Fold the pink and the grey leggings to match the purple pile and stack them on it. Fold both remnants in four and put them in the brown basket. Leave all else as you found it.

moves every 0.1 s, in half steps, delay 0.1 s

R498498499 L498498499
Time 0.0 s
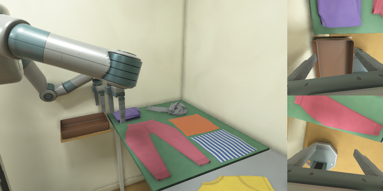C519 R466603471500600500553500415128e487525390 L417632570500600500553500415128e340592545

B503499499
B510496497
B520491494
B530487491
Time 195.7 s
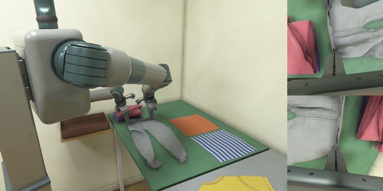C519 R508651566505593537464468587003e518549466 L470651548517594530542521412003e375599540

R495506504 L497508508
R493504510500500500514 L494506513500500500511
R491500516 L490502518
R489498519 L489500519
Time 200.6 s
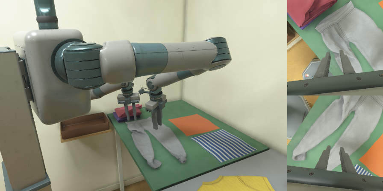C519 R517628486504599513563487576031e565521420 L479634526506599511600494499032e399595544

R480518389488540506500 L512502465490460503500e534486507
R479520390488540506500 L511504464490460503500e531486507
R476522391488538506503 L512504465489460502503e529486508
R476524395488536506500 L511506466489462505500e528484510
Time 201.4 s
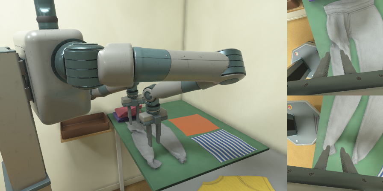C519 R511634454501600502589498546034e569530404 L483636516500600502592499538035e407591547

hold
hold
hold
hold
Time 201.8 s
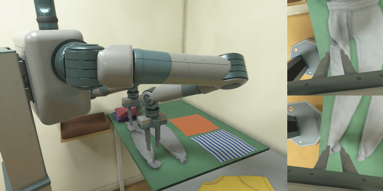C519 R510636451500600500591500542034e570532403 L483636515500600501591500542035e408591547

hold
hold
R499498502 L499498502
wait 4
R499504492 L498504496
R499514480 L494516491
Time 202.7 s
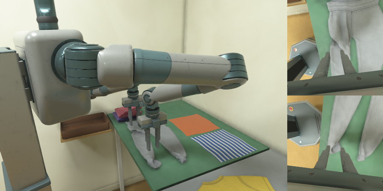C519 R510636451500600500591500542034e570532403 L483636515500600501591500542035e408590547

R499522470 L492526487
R500528466 L491532484
R500532466 L493536485
R500534468 L493536485497500500500
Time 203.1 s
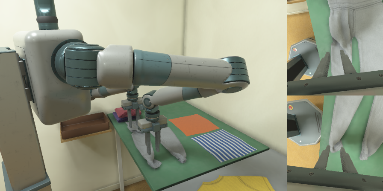C519 R510640446500600500591500542034e570535399 L482641513500600501591500542035e406593546

R501534474 L494536488
R501536478 L494536491
R499536484 L496538492
R499538492 L496538495
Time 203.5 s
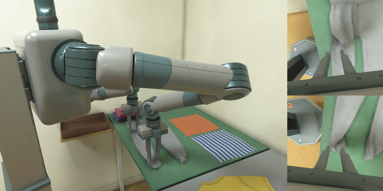C519 R511646443500600500591500542034e570540396 L481647512499600499591501542035e404595544

R499538494 L497538498
R500540497 L498538499
R498542499 L498538499
R498544499 L498538499
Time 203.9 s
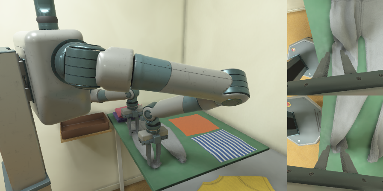C519 R511652442500600500591500542034e569544396 L481653512499600499591501542035e403597542

R498538499 L498532499
R498528499 L498524499
R498516499500500500497 L497518498
R498512499499500502509 L498514499
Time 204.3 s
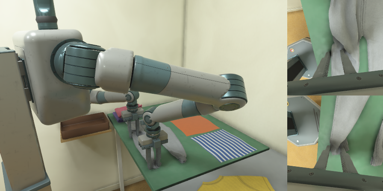C519 R511656442501600501591499542033e568547396 L481656512501600500591499542034e402598541

R498508499 L498508499
R498506499 L497506498
R498504499
L497504498
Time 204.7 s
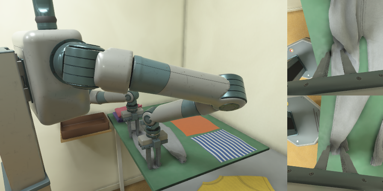C519 R511656442501600500591499542033e568547396 L481656512501600500591499542034e402598541

R498502499
hold
L498502499
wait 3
R500502500500500500496 L498504499500500500495
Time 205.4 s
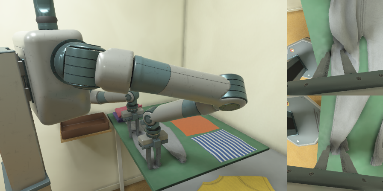C519 R511656442500600500591500542033e568547396 L481656512500600500591500542034e402598541

L500504500
R503502500500500500496 L502504501500500500493
R504502501 L502504501
R504504501499500502496 L504504501499500502496
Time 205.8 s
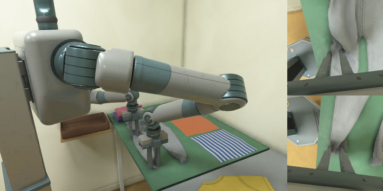C519 R511656442500600500591500542025e568547396 L482656512501600500591500542025e402598541

R506504502
R506504502500500500496 L504504501499500502496
R508504503 L505504503
R508502503500500500496 L505504503502500501496
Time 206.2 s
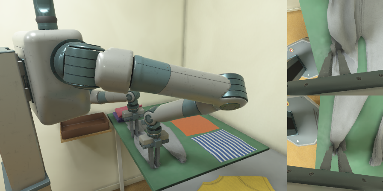C519 R512656443500600500591500542017e568547396 L482656512500600499591500542017e403598541

R508502503 L505504503
R508504503498500499494 L504504501500500500494
R509504501498500499494 L506504502500500500494
R507502500500500500495 L504504501500500500495
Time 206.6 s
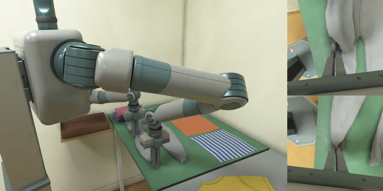C519 R513656443500600500591500543005e569546396 L483656513500600500591500542004e404598541

R504502501500500500500
R503504500 L502502501
hold
L500504500
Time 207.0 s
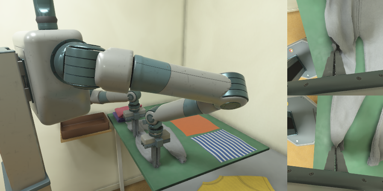C519 R513656444500600500590500543003e569546396 L484656513500600500591500542003e404598541

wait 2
R503492495 L498492499
R507478493 L500478497
R512458489 L502458497
R516440487 L505438493
R519430487 L504430491e528478512
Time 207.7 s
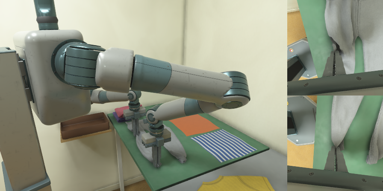C519 R515652443500600500590500543003e570542393 L484652513500600500591500542003e406597542

R524430487 L506430492e531468522
R530432489 L511434495e539454532
R536436494 L517436497e542444537
R543438498 L524438500e547440538
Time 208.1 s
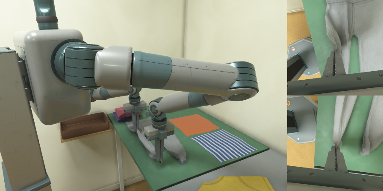C519 R519642441500600500590500543003e572533388 L486642512500600500591500542003e411591546

R548442502 L528442502e547446531
R551448504 L533446506e549446527
R550454506 L534454507e546446525
R545462505 L531462507e541454519
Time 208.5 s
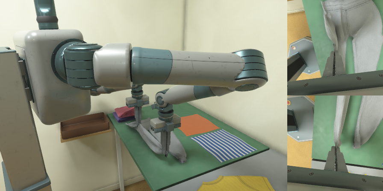C519 R526633441500600500590500543003e573524382 L491633512500600500591500542003e418582551

R535472505 L525472506e532468510
R522482503 L515482503
R510490502
hold
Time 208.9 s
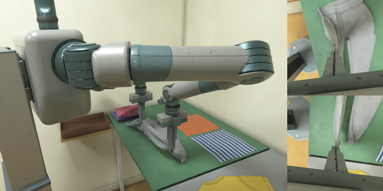C519 R532629442500600500590500543003e573521380 L495629513500600500591500542003e421578552

hold
R498498499
hold
hold
